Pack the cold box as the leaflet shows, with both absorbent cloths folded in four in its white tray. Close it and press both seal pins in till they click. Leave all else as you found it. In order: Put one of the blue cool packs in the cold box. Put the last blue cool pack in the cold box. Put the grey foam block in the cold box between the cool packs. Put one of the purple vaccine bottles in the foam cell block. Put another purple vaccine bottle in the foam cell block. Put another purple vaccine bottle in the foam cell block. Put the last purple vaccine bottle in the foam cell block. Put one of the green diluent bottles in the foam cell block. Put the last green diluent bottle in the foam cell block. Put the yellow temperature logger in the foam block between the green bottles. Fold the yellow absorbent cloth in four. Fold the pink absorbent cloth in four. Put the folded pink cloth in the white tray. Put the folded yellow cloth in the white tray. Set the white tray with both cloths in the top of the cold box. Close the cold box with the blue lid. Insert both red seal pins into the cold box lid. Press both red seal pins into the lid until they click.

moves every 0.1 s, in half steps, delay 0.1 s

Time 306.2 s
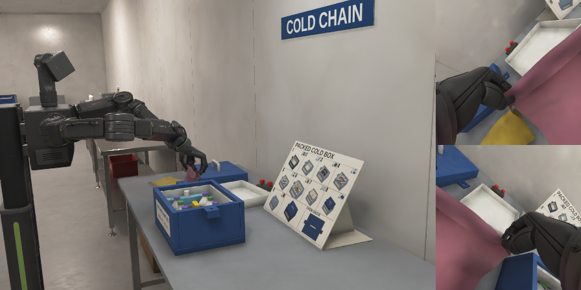C511 R474609656501600500595498530000t513536603i518548605m503547604r490543603l477545592e416551582 L460616703501600501405502470000t513465603i518453605m503452604r489457602l476455592e384544744

hold
R498506502498500502500 L498508500500500502500
R500518502495500505500e509496518 L498518500499500506500
R504532503492498509500 L500534498496500509500
R508544501490498512500 L502544498495498513500
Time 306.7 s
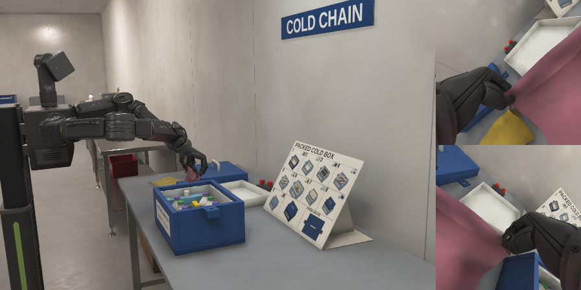C511 R474611656500600499595501530000t513536603i518548605m503547604r490543603l477545592e417551583 L460618703499600500405500470000t513465603i518453605m503452604r489457602l476455592e384545743

R504550501487498514500 L500550498495498517500
R494550497485498515500 L494548497495498517500
R481544494485498515500 L485542493493500517500
R467538492485498515500 L475534491493500517500
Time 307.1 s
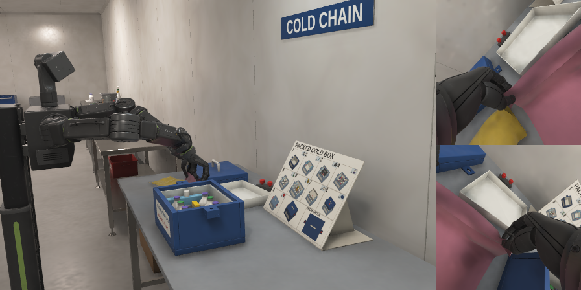C511 R475619655491599492595511531000t513536603i518548605m503547604r490543603l477545592e419552588 L460626702490599497406489469000t513465603i518453605m503452604r489457602l476455592e385551741

R459534488485498514500 L469528490495500517500
R454534487483498513500 L465528489494500519500
R454536487485498515500 L465526489494500519500
R456536488485498515500 L467526490492500519500
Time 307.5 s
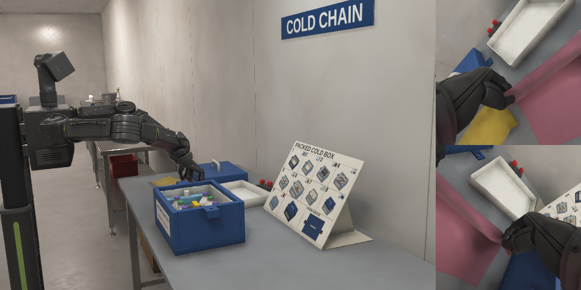C511 R467626653483597482593522530000t513536603i518548605m503547604r490543603l477545592e420554589 L454632700478597493408477470000t513465603i518453605m503452604r489457602l476455592e386556740

R456538488487498516500 L469524492493500517500
R458538488487496516500e506506513 L469524492495500517500
R458538486487496516500 L467524490495500517500
R460538486489498516500 L469522490495500517500
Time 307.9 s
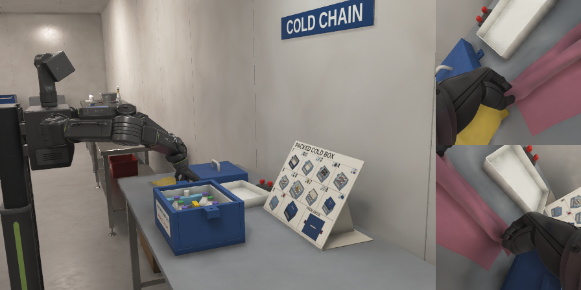C511 R461632651475594475590532530000t513536603i518548605m503547604r490543603l477545592e420555590 L450635698470595490410468470000t513465603i518453605m503452604r489457602l476455592e386558741

R465538489492498513500 L475522493495500515500
R473536493492500511500 L481524494496500511500
R482534497 L486524497
R488530498497500504500 L490524498
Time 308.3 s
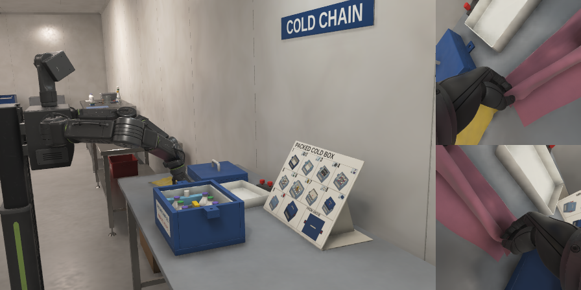C511 R456639648468590470587540529000t513536603i518548605m503547604r490543603l477545592e421558592 L446640697462591488413460471000t512465603i518453605m503452604r489457602l476455592e386562740

R492524499 L494520501e501510492
R494518499 L496514499
L496508499m500502500
hold
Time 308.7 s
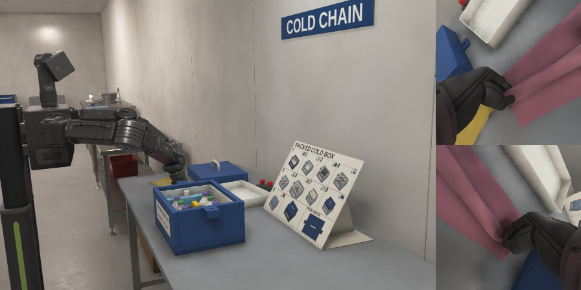C511 R455643648468590469587541529000t513536603i518548605m503547604r490543603l477545592e421559592 L445643697461591487413459472000t512465603i518453605m503452604r489457602l476455592e386563739

hold
L498500502t502493498r500501500
Li499506498l501501500
hold
R496498499500500498500t501504498i499496499m500499500r500501500l500501500 L496498501500500498500t501495498i499505499r500499500l500499500
R494496499501500494500t500498500i499500500m500503501r500505500l499505500 L494498501501500494500t501501500i500500499m500497500r500494500l499495500
R490494498504500491500t500490501i500505500m500507501r500507499l500507500 L490496500504500491500t500508501i500495500m500494501r500492500l499492500
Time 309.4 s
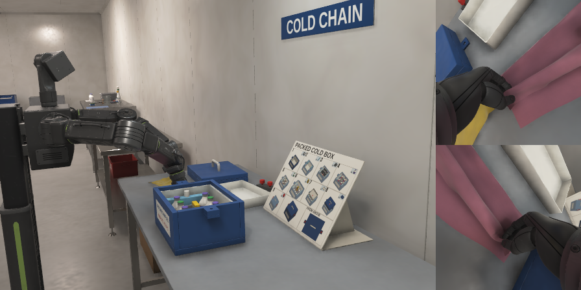C511 R455643648468590470587540529000t513536603i518548605m503547604r490544602l477545592e421559592 L445643697462592488413460471000t512465603i517453605m503453604r489457602l477455592e386563739

R486492497505500485500t500488502i500507501m500508501r500507499l501508500 L484492497505500487500t500511502i500493500m500493501r500489500l500491500
R483490495505500483500r500508500l500507500 L481492494505500483500e495488517
R479492494506500481500t500489501i500509500m500508500r500510500l500510500 L479492494506500481500t500511500i500491500m500492500r500491500l499490500e494496519
R477494494506500481500i500507500r500510501l500508500 L477494494506500481500t500508500i500493500m500493500r500492500l500491500e494504519
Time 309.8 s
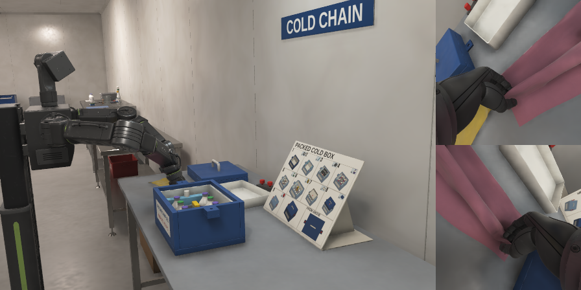C511 R454642647475592472589534530015t513526604i517553606m503554605r490551602l477553592e420559589 L444643696468594490411466470015t512474605i518447605m503446605r489447602l476446592e385561741

R477496494505500483500m500505500l500507500e490500480 L475496493505500483500e495506517
R477498494505500485500t500498500i500502500r500502500 L473496493505500485500t500502500i500499500m500498500r500498500l501498500e495500513
R479498494505500485500t500497500i500503500m500503500r500503500l500504500 L471498491505500485500t500503500i500497500m500497500r500497500l501497500e496496509
R477500494505500487500 L467500490505500487500e496500509
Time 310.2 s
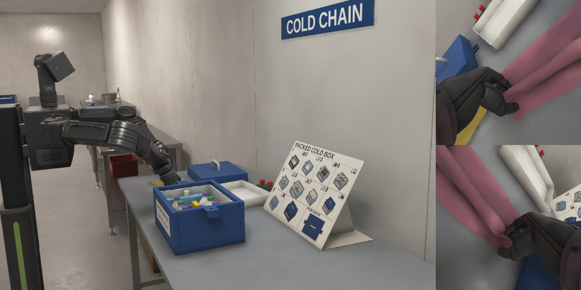C511 R451642646484595475592523531029t513519604i517560605m503560605r490561602l477562592e418559585 L440642695478597493408477470029t512482604i518440605m503440605r489439602l476438592e384561745

R477500494504500489500 L465500489502500488500e499498504
R477500494504500491500 L463500489502500490500e500496502
R477500494 L463500489e500500502
R477500494501500496500 L462500487e500500500
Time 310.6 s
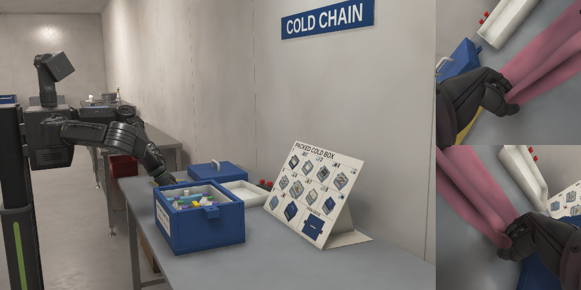C511 R448642645491597477594516531033t513516604i517563605m503563605r490563602l477564592e416560582 L435642693485599495406485469034t512484604i518437605m503437605r489437602l477436592e384560746

R477498494 L462498487500500498500
R479488494500500498500 L467488490
R482474497501500496500 L473476493503500496500
R490458500503500493500 L482458497503500493500
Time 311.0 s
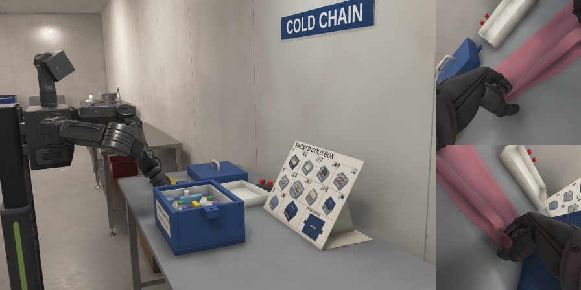C511 R444642644493597478594514531034t513516604i517563605m503563605r490563602l477564592e415560580 L430642691487599496406487469034t512484604i518437605m503437605r489437602l477436592e384559746

R497446506506500491500 L492444500504500491500
R503434515510500492500 L501434506504500491500
R512424525514502492500 L510424514504500491500e491452515
R516418534515502495500 L515418519504500491500e489448514
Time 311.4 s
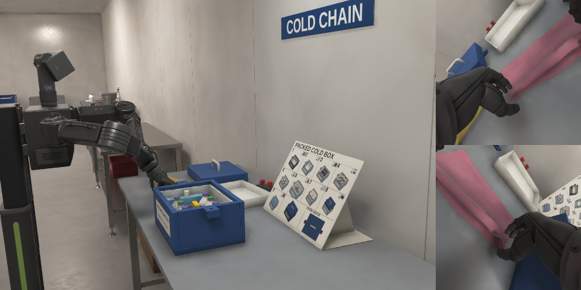C511 R444634645498598481595508531034t513516604i517563605m503563605r490563602l477564592e413558576 L428634691492600498405492469034t512484604i518437605m503437605r489437602l477436592e383555748

R519414538517500495500 L518412522502500490500e484442519
R517418538517500495500 L518420522502500490500
R513432531515500497500 L515434519501500492500
R508452522511500498500e500480500 L510454514503500494500
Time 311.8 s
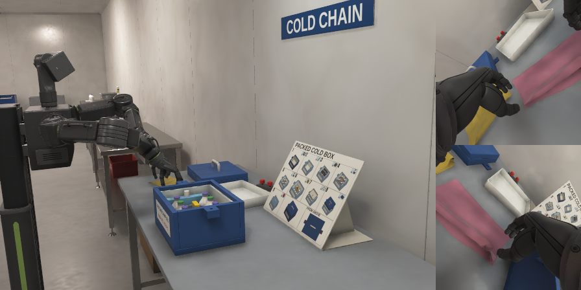C511 R447620651501600490595503532034t513516604i517563605m503563605r490563602l477565592e412554575 L431620694498600499405497469034t512484604i518437605m503437605r489437602l477436592e381546751

L505474507
hold
L498496502
hold
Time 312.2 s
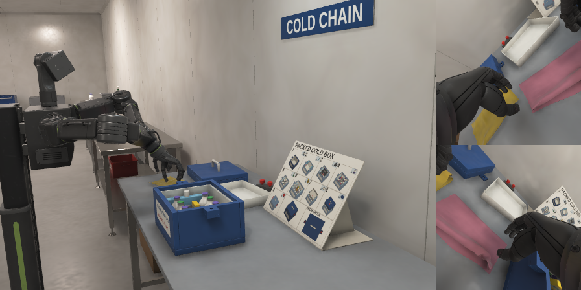C511 R448614653501600495595500532034t513516604i517563605m503563605r490563602l477565592e412551575 L433615695500600500405500469034t512484604i518437605m503437605r489437602l477436592e380542752

R498498502
R498500502t500499500l500501500 L496502501l500499500
R498510500 L498512498
R497524495502502500500 L501526496500502500500
R498546491504502501500 L504544491
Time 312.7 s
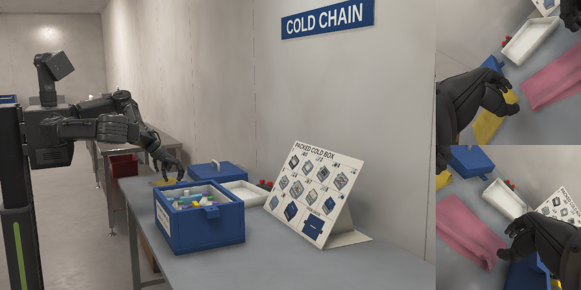C511 R448615653501600495595500532034t513516604i517563605m503563605r490563602l477565592e412551576 L433615695500600501405500469034t512484604i518437605m503437605r489437602l477435592e380543752

R496562487504504501500 L504562489
R497572483506504501500 L505572487498504500500
R495576483 L505576487e514550478
R495574485506504501500e500532500 L505574487e515548474
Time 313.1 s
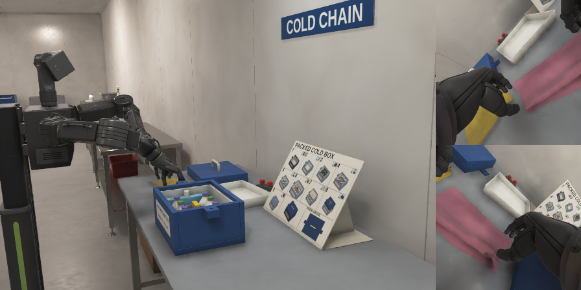C511 R448624652501600497595500530034t513516604i517563605m503563605r490563602l477565592e412556575 L434624694499600501405500470034t512484604i518437605m503437605r489437602l477435592e382549749

R494570487e502526502 L504570489500502498500
R498558491e505518507 L502560490
R497550495 L501548496500502498500
R498538498 L498540498
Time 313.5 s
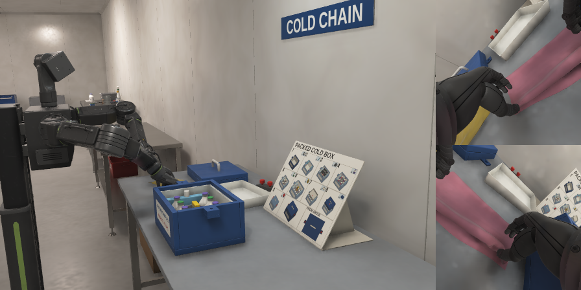C511 R448637649500600500596500528034t513516604i517563605m503563605r490563602l477565592e412561575 L435637691500600501404500471034t512484604i518437605m503437605r489437602l477435592e384558745

R496534499 L498534502
R496526499 L498526502
R498518502 L498518502e497524504
R498510502 L498510502
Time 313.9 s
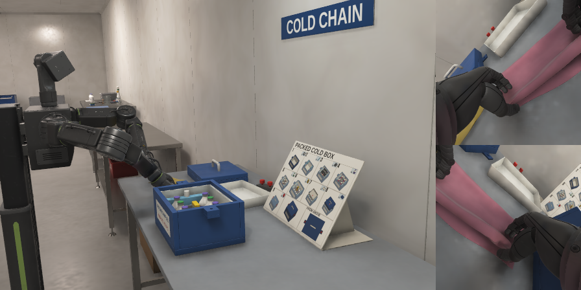C511 R448642649500600500596500528034t513516604i517563605m503563605r490563602l477565592e412563576 L436642691500600500404500472034t512484604i518437605m503437605r489437602l477435592e384561744

L498504502
hold
Lm500499500
hold
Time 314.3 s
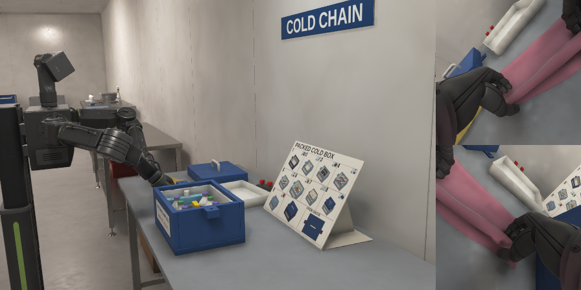C511 R448644649500600500596500528034t513516604i517563605m503563605r490563602l477565592e413564576 L435644691500600500404500472034t512484604i518437605m503437605r489437602l477435592e384563745

hold
Rt500501500i500499500r500496500l500496500 Lt501499500i500501500m500501500r500504500l500504500
Rt500506500i500497500m500499500 Lt501495500i500502500r500506500l500506500
Rt500502500m500498500r500498500l500499500 Lt500498500m500502500r500502500l500501500
Rt500503500m500499500r500499500l500498500 Lt500497500m500501500r500503500l500504500
Rt501508498i500495499m500497499 Lt500493499i500504500m500503500r500503500
